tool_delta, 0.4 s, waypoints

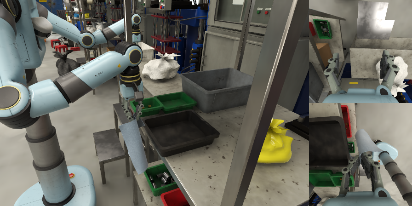R -67 371 596, 4 100 3, -93 5 -37, 3. L -120 331 1317, 0 100 0, -38 0 93, 104. Camera 497, 1 46 89, 100 -1 0

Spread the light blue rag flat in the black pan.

R500500500500500500497
